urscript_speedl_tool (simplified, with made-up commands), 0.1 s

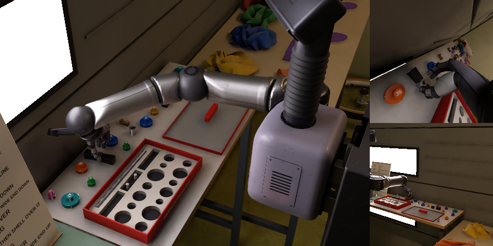R -240 875 1006, 0 100 0, 22 0 98, 30, tips 13 18 105, 20 61 105, 5 61 105, -9 34 55. Base. Camera 914, 0 61 79, 100 0 0

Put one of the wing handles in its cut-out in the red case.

speedl(in_tool([0.002, 0.008, 0.047, 0.00, 0.00, 0.00]), a=5)
rq_move(158)
set_thumb([0.000, 0.000, 0.000])
set_index([0.000, 0.000, 0.000])
set_middle([0.000, 0.000, 0.000])
set_ring([0.000, 0.000, 0.000])
set_base([0.000, 0.000, 0.00])
